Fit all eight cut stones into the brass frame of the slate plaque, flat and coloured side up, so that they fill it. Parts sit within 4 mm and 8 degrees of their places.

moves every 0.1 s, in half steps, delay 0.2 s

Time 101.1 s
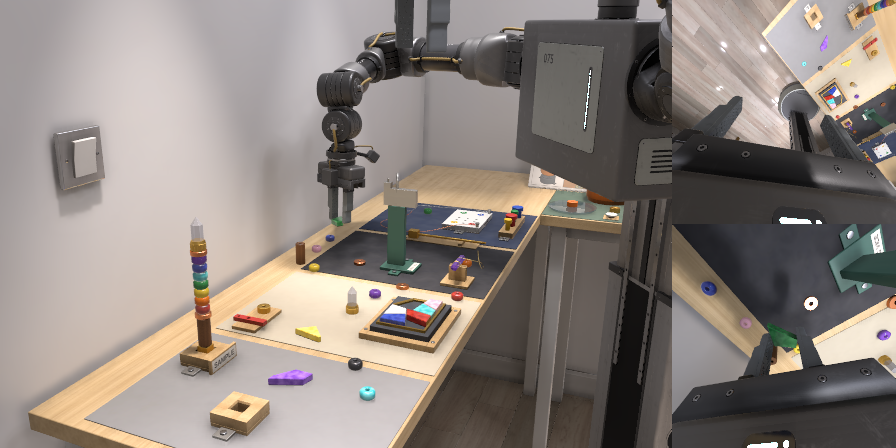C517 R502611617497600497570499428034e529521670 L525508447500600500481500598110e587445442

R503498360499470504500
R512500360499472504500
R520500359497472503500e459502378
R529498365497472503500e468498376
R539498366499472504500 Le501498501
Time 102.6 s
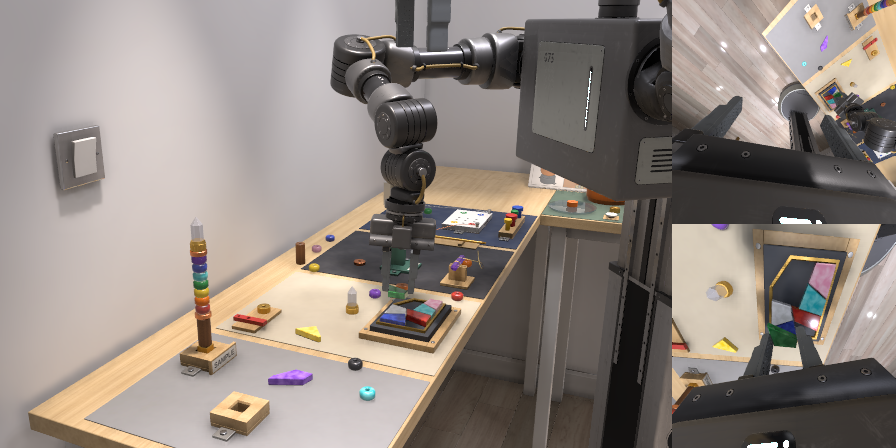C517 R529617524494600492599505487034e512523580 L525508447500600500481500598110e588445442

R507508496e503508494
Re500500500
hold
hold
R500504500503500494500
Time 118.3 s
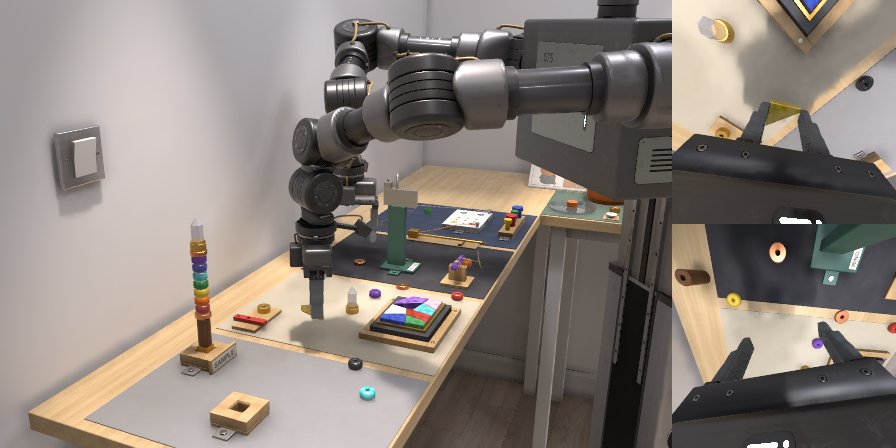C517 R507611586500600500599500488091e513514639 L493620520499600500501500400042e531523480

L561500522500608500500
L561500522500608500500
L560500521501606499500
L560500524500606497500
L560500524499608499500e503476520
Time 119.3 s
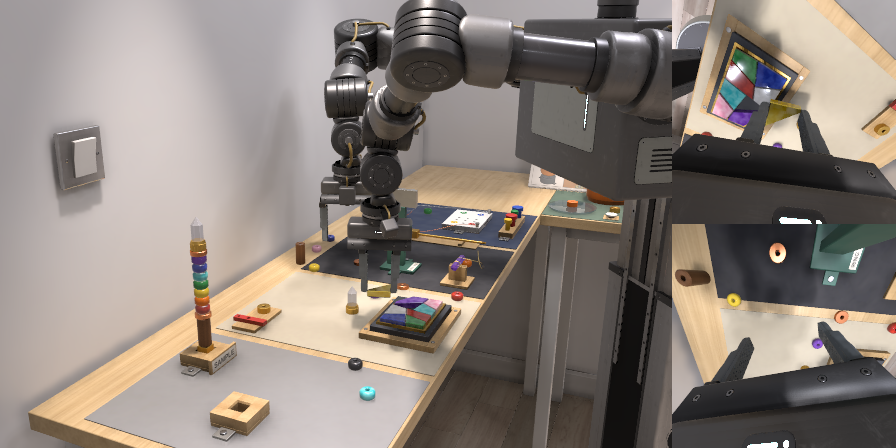C517 R507611586500600500599500488091e513514639 L521617531500600500402500520042e533508484

L539530515500528500500e496544510
L524530509e496542502
L510520504
hold
hold
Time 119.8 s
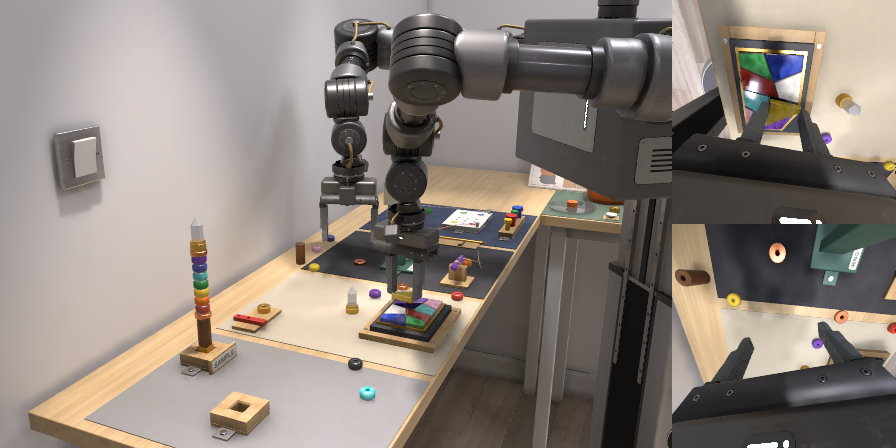C517 R507611586500600500599500488091e513514639 L532622535500600500419500558042e532514486

hold
L501502499
L501508499499500499500
L501512499
L501514501e499522499
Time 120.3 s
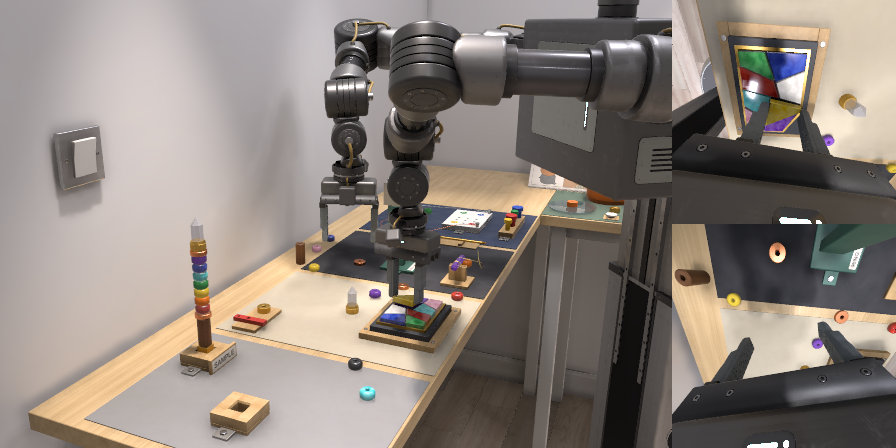C517 R507611586500600500599500488091e513514639 L532623535500600500418500558042e532516486

L501512501e498528490
L500510500e498526490
Le500514494
L501502499500500500510
L501502499499500501506
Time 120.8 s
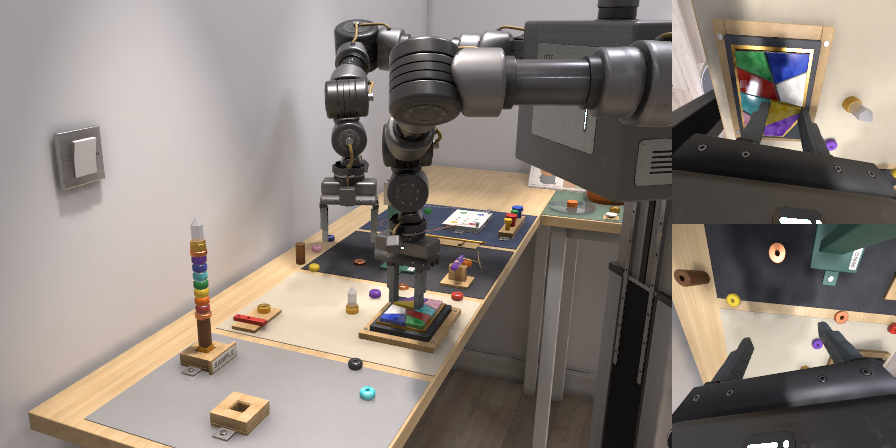C517 R507611586500600500599500488091e513515639 L532626535501600500418501558042e532520486

hold
hold
hold
hold
hold
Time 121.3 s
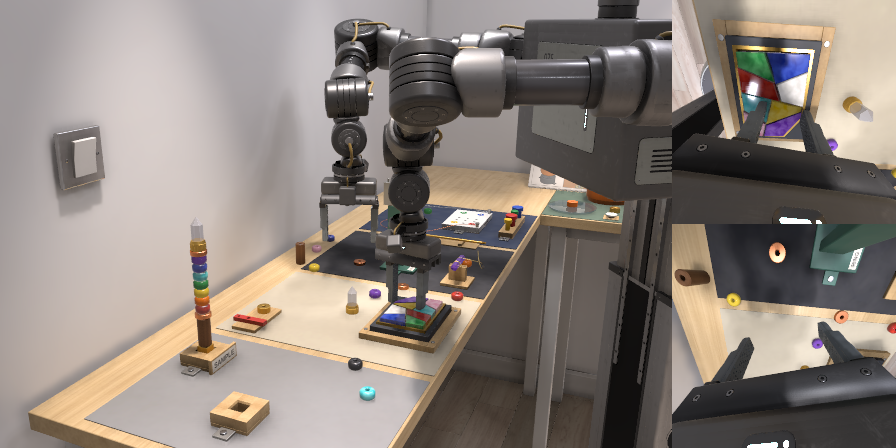C517 R507611586500600500599500488091e513514639 L533626535500600499418500558048e532521486

hold
L500492500
L500478500
L500458497
L503444494501500501540
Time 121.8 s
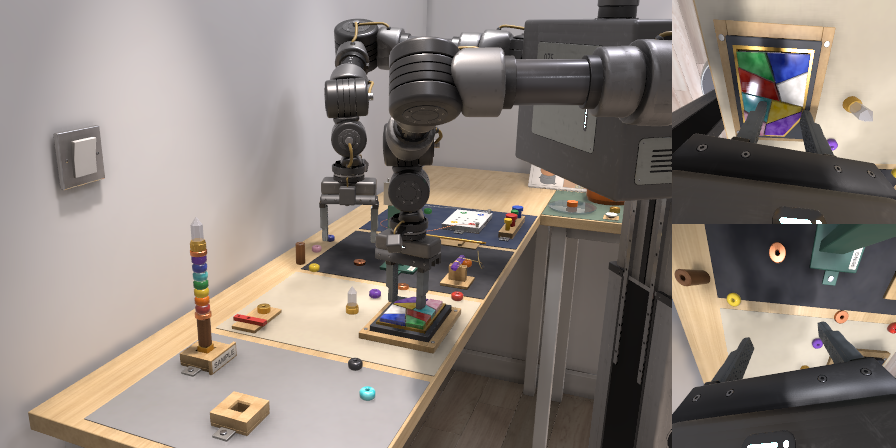C517 R507611586500600500599500488091e513514639 L533625535500600499418500558048e532521486

L504442490501500501540
L505450489500500500540
L504464490500500497538
L503478494
L501490496500500500500
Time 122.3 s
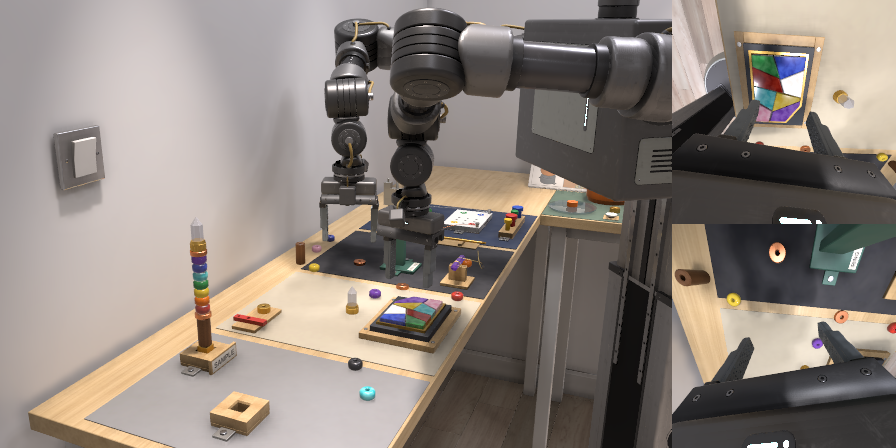C517 R507611586500600500599500488091e513514639 L533613533499600500418500558073e532511482

hold
hold
L500500500
hold
hold
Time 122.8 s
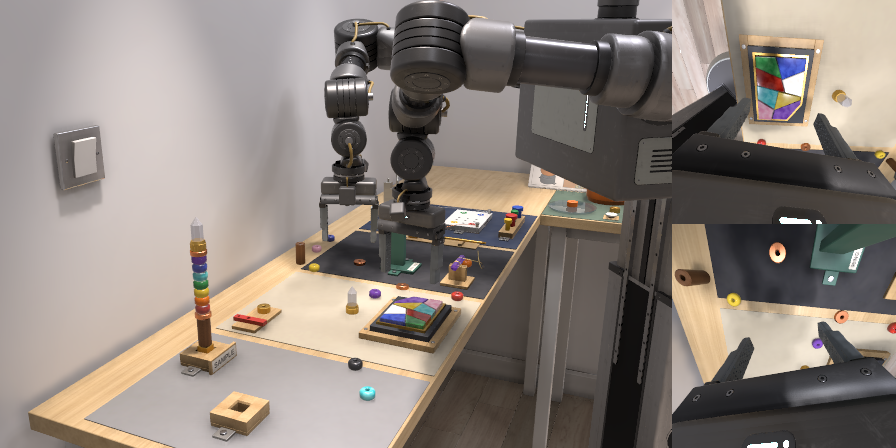C517 R507611586500600500599500488091e513514639 L533611532500600500418500558090e532509481

hold
hold
hold
hold
hold
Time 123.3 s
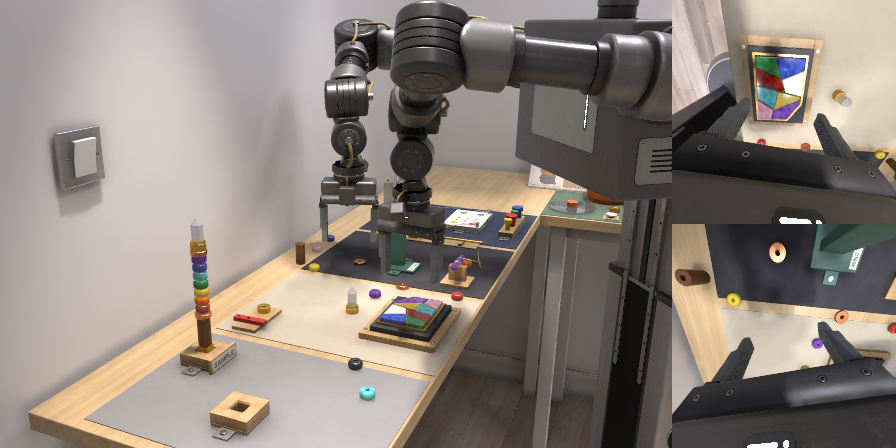C517 R507611586500600500599500488091e513514639 L533611532500600500418500558090e532509481

done
